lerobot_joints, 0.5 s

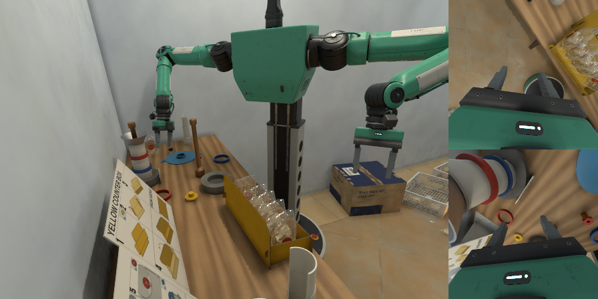R joints 55 96 -92 129 -121 42 -51, 369 -447 179, 29 10 -95, -95 -8 -30, 74. L joints 53 93 -73 132 -116 61 -131, 415 439 257, 30 2 -95, 5 -100 0, 69. Torso joints 779. Base. Camera 1131 438 621, -75 -52 -40, -54 84 -8
{"right_j1.pos": 55.1, "right_j2.pos": 96.4, "right_j3.pos": -92.5, "right_j4.pos": 128.9, "right_j5.pos": -121.4, "right_j6.pos": 42.4, "right_j7.pos": -51.4, "right_grip.pos": 67, "left_j1.pos": 52.9, "left_j2.pos": 93.5, "left_j3.pos": -73.4, "left_j4.pos": 131.9, "left_j5.pos": -116.0, "left_j6.pos": 61.3, "left_j7.pos": -131.4, "left_grip.pos": 62, "t1.pos": 778.7, "forward.pos": 0.0, "left.pos": 0.0, "turn_left.pos": 0.0}

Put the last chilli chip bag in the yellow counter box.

{"right_j1.pos": 52.6, "right_j2.pos": 109.7, "right_j3.pos": -101.2, "right_j4.pos": 127.5, "right_j5.pos": -141.5, "right_j6.pos": 35.4, "right_j7.pos": -62.9, "right_grip.pos": 70, "left_j1.pos": 52.9, "left_j2.pos": 93.3, "left_j3.pos": -73.5, "left_j4.pos": 131.8, "left_j5.pos": -116.1, "left_j6.pos": 61.3, "left_j7.pos": -131.4, "left_grip.pos": 62, "t1.pos": 779.3, "forward.pos": 0.0, "left.pos": 0.0, "turn_left.pos": 0.0}
